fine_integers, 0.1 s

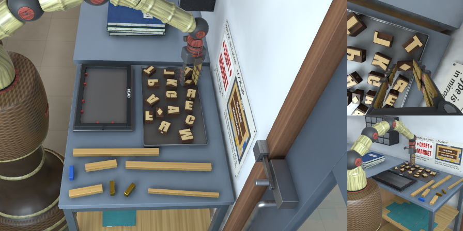R 806 116 39, 0 0 -100, 94 35 0, 49. Base. Camera 573 -1047 1197, 10 63 -77, 99 -5 9
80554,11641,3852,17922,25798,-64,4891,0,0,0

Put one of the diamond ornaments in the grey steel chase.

80534,11595,4341,17922,25797,-64,4023,16,1,0
